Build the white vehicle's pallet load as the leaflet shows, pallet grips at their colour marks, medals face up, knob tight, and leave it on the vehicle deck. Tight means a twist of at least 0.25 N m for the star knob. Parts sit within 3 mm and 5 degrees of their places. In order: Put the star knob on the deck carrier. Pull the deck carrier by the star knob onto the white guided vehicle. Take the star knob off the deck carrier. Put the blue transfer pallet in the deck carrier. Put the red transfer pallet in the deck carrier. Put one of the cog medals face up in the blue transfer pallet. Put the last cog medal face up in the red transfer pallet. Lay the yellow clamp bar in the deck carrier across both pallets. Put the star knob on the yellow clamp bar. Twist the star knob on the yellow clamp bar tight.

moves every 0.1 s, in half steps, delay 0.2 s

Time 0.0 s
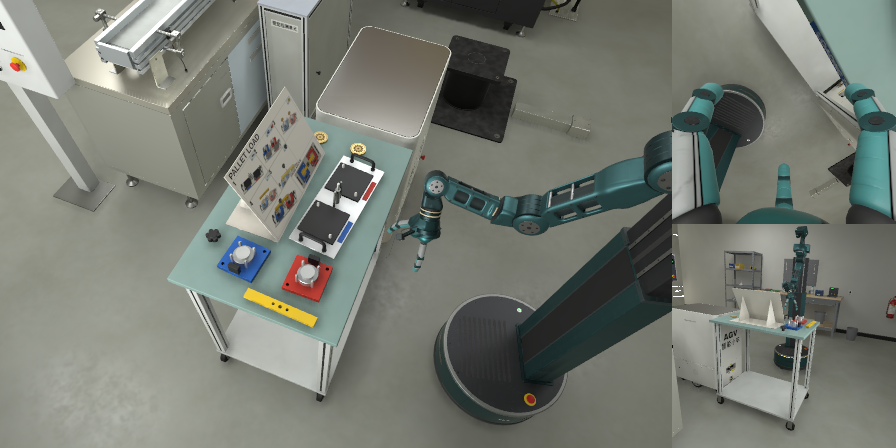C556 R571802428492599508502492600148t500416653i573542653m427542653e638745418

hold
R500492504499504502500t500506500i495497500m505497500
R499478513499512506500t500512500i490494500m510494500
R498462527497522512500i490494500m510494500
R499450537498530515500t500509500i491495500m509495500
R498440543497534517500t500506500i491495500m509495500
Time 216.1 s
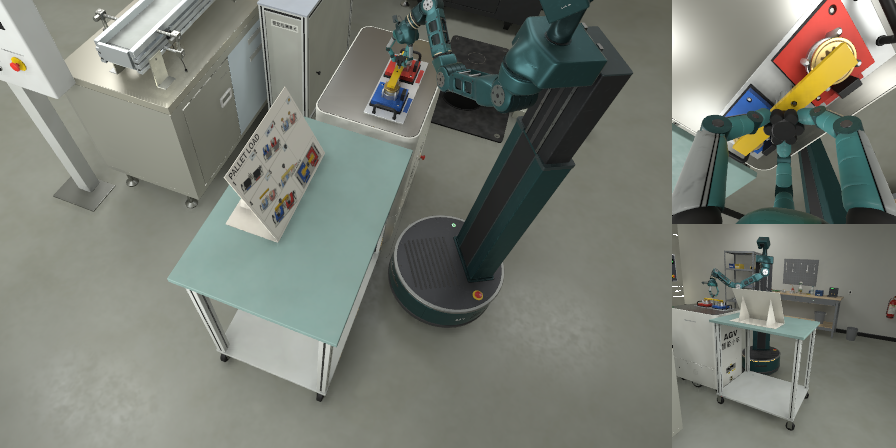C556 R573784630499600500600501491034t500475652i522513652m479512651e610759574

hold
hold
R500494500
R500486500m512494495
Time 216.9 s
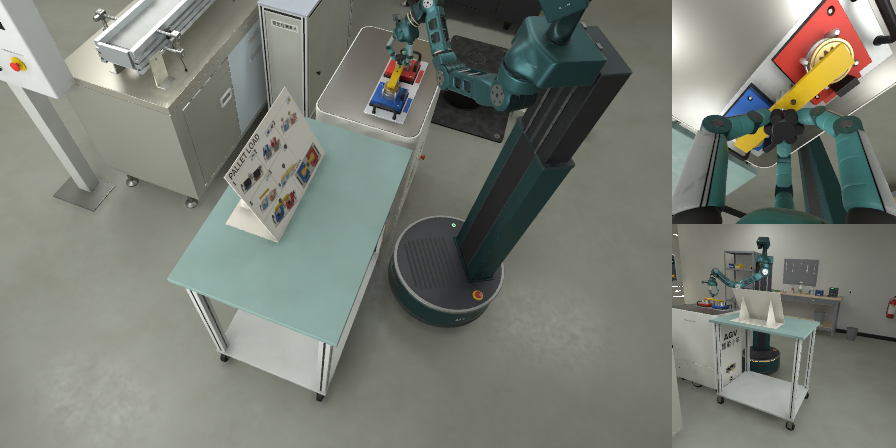C556 R573782630500600500600500491034t500475652i522513652m478513651e609758575

Rm512494495
Rm512494495
Rm512494495
Rm512494495
Rm512494495
Rm512494495
Rm512494495
R499502497m512494495
R498506496503500499500m512494495
R498508496m512495495
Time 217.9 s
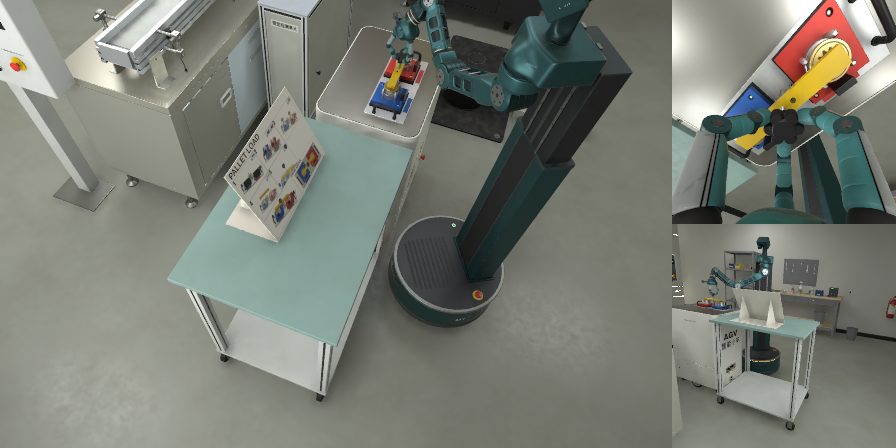C556 R573781630500600500600500491034t500475652i522513652m478513651e609758575

R499510497m512495495
R501510498m512495495
R500510500m512495495
R500508500m512495495
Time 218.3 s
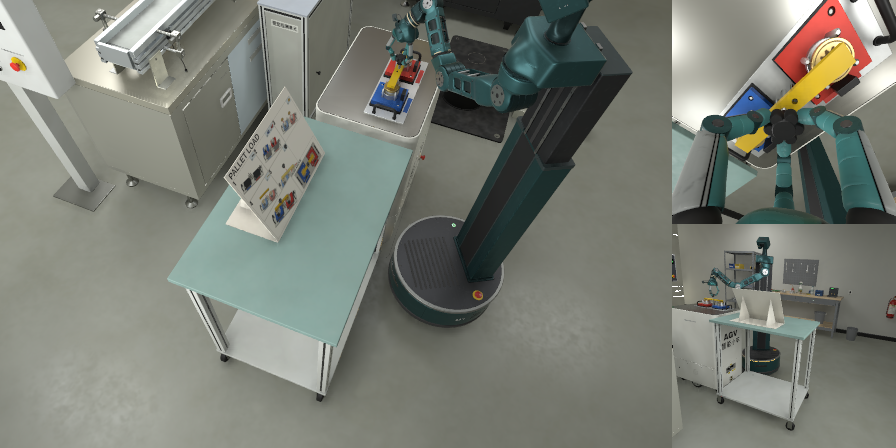C556 R573782629500600501600500491034t500475652i522513652m478513651e609759574

R500510500m512495495
R500510500i486491494m512495495
R500510500i486491494m512495496
Ri486491494m512495496
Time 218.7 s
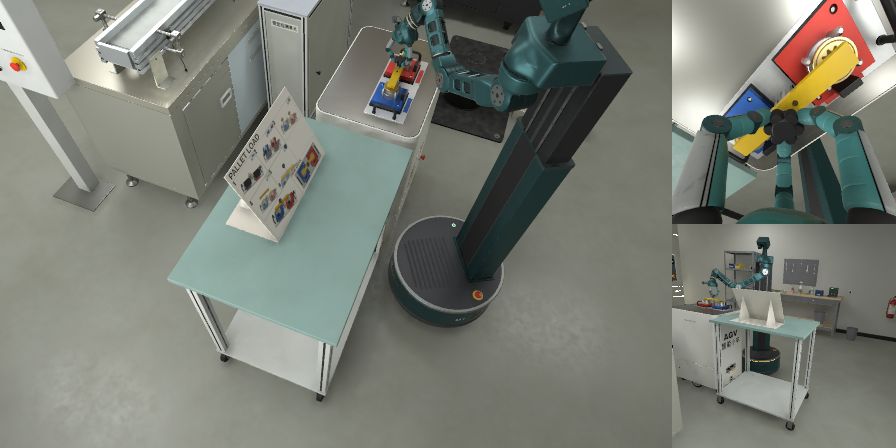C556 R573784629500600501600500491034t500475652i522513652m478513651e609760574

Ri486491494m513495496
Ri486491494m513495495
Ri486491494m513495495
Ri486491494m513495495
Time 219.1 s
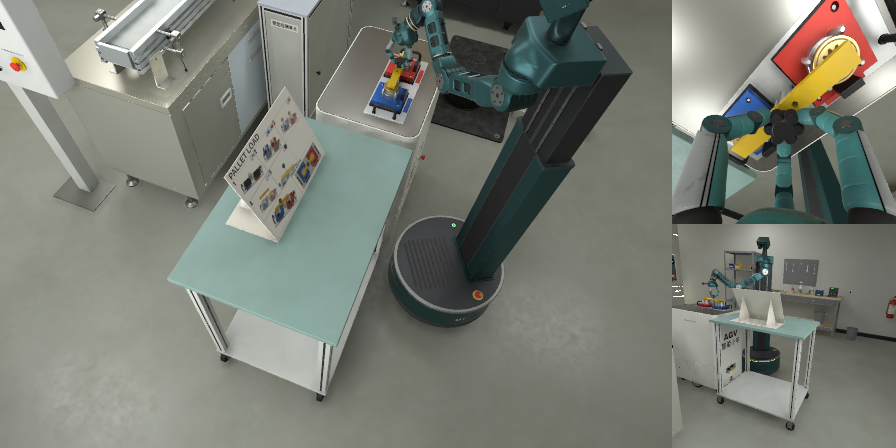C556 R573786629500600501600500491034t500475652i522513652m478513652e609761573

R499504502i486491494m513495495
R499506502i486491494m513495495
R499508502i487491494m513494495
R497512501m513495495
R499502502m513495495
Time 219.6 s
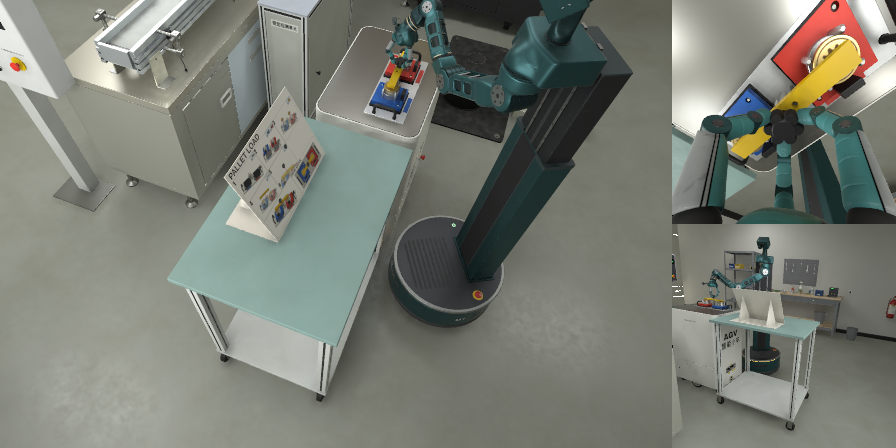C556 R573786629500600501600500491034t500475652i522513652m478513652e609761573

Rm513495495
Rm513495495
Rm513495495
Rm513495495
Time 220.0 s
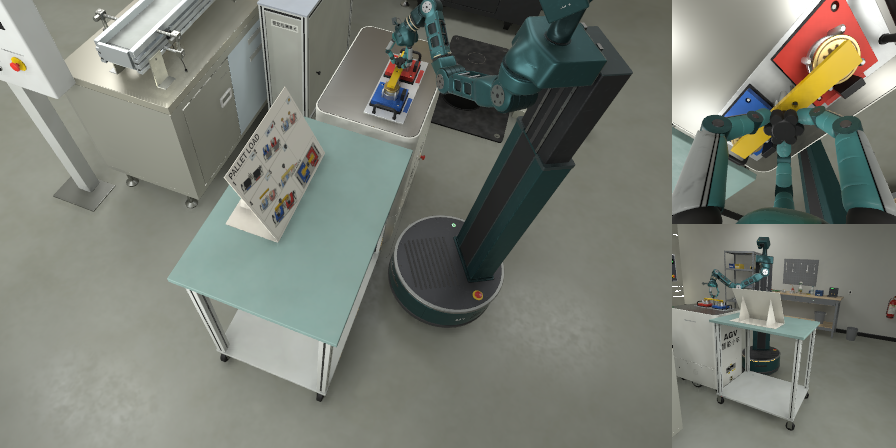C556 R573786629500600501600500491034t500475652i522513652m478513652e609761573

Ri487491494m513495495
Ri487491494m513495495
R497502501500526500500i487491494m513495495
R497502501500564500500i487491494m513495495
R497502501499594502500i487491494m513495495
R497502501499604502500i487491494m513495495
